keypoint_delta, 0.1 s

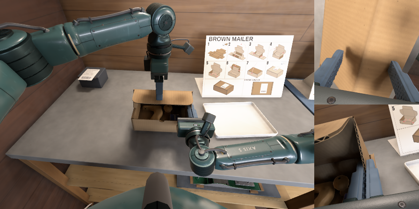R 125 367 371, 4 6 100, 100 -1 -4, 2. L 8 286 384, 1 100 0, -3 0 -100, 71. Base. Head 0 43. Camera 475, 0 68 73, 100 0 0

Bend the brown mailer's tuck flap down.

R500498501505503499496504499 L500523504500502514500498497 B500500500
